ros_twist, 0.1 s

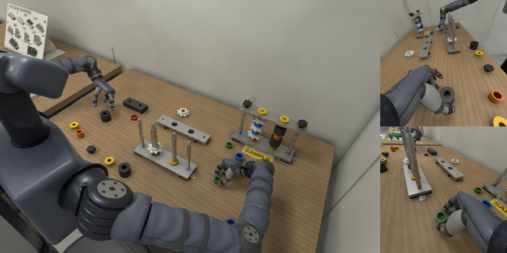R 513 -268 17, -39 28 -88, 59 81 -1, 15, tips 15 24 124, 15 66 125, 7 44 69, -10 40 61, -21 40 55. L 444 384 79, -44 -20 -87, -41 91 0, 53, tips 14 0 124, 15 -93 125, 6 -44 74, -10 -40 66, -22 -39 59. Camera -29 -520 849, 58 44 -69, 64 -77 4

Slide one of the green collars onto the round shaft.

right_twist: {linear: {x: -0.002, y: 0.009, z: 0.110}, angular: {x: 0.00, y: 0.00, z: 0.09}}
right_gripper: {position: 0.000}
right_thumb: {thumb_x: 0.000, thumb_y: 0.000, thumb_z: 0.000}
right_index: {index_x: 0.000, index_y: 0.000, index_z: 0.000}
right_middle: {middle_x: 0.000, middle_y: 0.000, middle_z: 0.000}
right_ring: {ring_x: 0.000, ring_y: 0.000, ring_z: 0.000}
right_little: {little_x: 0.000, little_y: 0.000, little_z: 0.000}
left_twist: {linear: {x: 0.000, y: 0.000, z: 0.000}, angular: {x: 0.00, y: 0.00, z: 0.00}}
left_gripper: {position: 0.053}
left_thumb: {thumb_x: 0.000, thumb_y: 0.000, thumb_z: 0.000}
left_index: {index_x: 0.000, index_y: 0.000, index_z: 0.000}
left_middle: {middle_x: 0.000, middle_y: 0.000, middle_z: 0.000}
left_ring: {ring_x: 0.000, ring_y: 0.000, ring_z: 0.000}
left_little: {little_x: 0.000, little_y: 0.000, little_z: 0.000}
